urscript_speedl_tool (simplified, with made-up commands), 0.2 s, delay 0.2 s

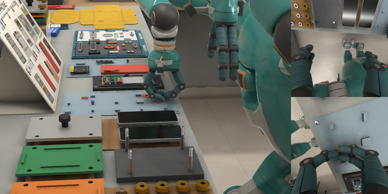R 55 524 1270, 0 100 1, -99 0 12, 0, tips 0 -10 129, 12 8 131, -12 5 129. L 162 326 1000, 0 100 0, -11 0 99, 126, tips 0 75 145, 12 -74 147, -12 -74 147. Base. Camera 526, 0 38 93, 100 -1 0

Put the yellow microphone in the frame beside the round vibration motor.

right: speedl(in_tool([-0.005, 0.000, -0.035, 0.00, 0.00, 0.00]), a=5)
right: rq_move(255)
right: set_thumb([0.000, 0.000, 0.000])
right: set_index([0.000, 0.000, 0.000])
right: set_middle([0.000, 0.000, 0.000])
left: speedl(in_tool([0.000, 0.000, 0.000, 0.00, 0.00, 0.00]), a=5)
left: rq_move(0)
left: set_thumb([0.000, 0.000, 0.000])
left: set_index([0.000, 0.000, 0.000])
left: set_middle([0.000, 0.000, 0.000])
set_base([0.000, 0.000, 0.00])
